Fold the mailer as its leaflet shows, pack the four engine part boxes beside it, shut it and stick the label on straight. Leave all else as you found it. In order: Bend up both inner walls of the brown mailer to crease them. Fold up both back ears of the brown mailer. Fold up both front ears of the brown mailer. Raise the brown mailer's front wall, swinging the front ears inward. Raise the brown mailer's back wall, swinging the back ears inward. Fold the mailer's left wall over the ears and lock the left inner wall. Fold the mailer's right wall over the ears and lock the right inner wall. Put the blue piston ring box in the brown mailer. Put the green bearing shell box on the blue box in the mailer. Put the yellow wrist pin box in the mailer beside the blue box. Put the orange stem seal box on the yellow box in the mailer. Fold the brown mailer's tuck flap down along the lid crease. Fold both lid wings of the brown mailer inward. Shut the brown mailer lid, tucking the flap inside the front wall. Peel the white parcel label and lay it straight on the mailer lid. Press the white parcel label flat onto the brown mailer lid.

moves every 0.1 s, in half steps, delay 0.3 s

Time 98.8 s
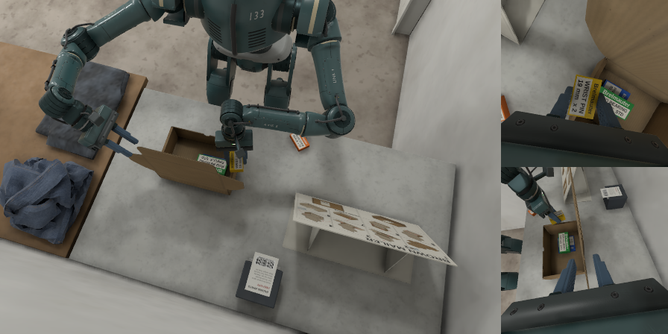C571 R419718336562574473475486404032e373709417 L487759340501595469400500498044e563720356

L389498523499518502500
L390500521499520502500
L396502521500518500500
L411502517500516500500
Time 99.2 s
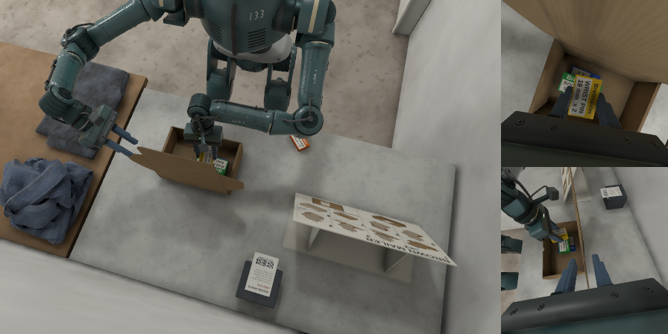C571 R419718336562574473475486404029e373709417 L462759345497595469401500512044e541719356

L447500510
hold
hold
hold
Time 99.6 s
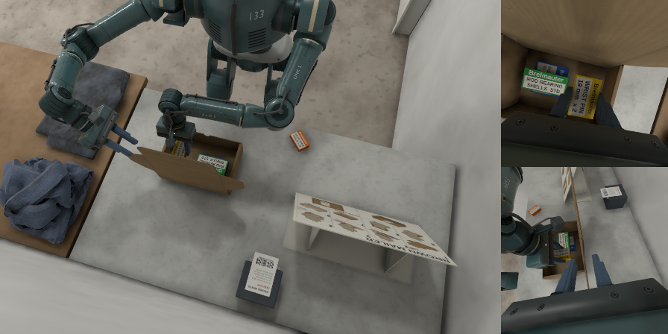C571 R419718336562574473475486404029e373709417 L441760350493595470403501525044e521717361

hold
hold
hold
hold
hold
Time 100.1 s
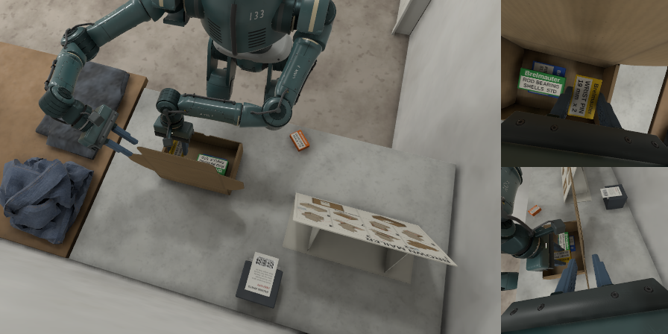C571 R419718336562574473475486404029e373709417 L441760349493595470403500525044e519717361

L498538499
L497578498
L498592499500502500500
L500582500e504534511
L500568500e501524508
L500552500499500502512
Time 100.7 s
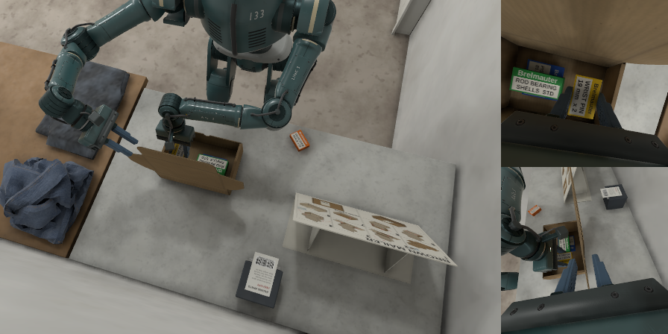C571 R419718336562574473475486404029e373709417 L441768349493595470403500525044e519721363

L499528502
hold
L500500500
hold
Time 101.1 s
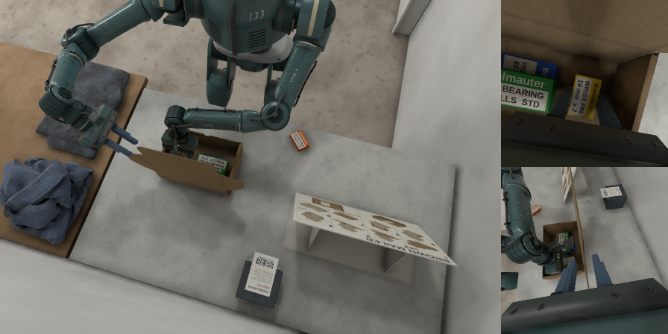C571 R419718336562574473475486404029e373710417 L440783349492595470403500526047e520727365

hold
L500472500
L500444500
L500428500
L500426500
